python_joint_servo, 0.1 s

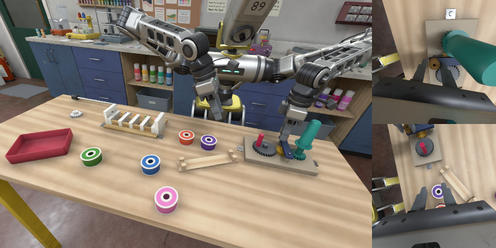R joints 134 37 -119 107 -45 58 -28, 410 -58 143, 6 44 -90, 99 -13 0, 36. L joints -46 137 53 116 117 -74 -53, 382 182 69, 0 0 -100, 93 -38 0, 35. Torso joints 241. Base. Camera 890 -120 411, -83 -7 -56, -12 99 5
right.servo_j([2.344, 0.639, -2.078, 1.867, -0.777, 1.010, -0.492])
right.gripper.move(0.036)
left.servo_j([-0.796, 2.399, 0.923, 2.021, 2.048, -1.299, -0.929])
left.gripper.move(0.035)
torso.move(0.241)
base.move(0.000, 0.000, 0.000)

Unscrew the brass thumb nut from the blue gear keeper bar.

left.servo_j([-0.840, 2.372, 0.980, 2.025, 2.015, -1.337, -1.397])
left.gripper.move(0.041)
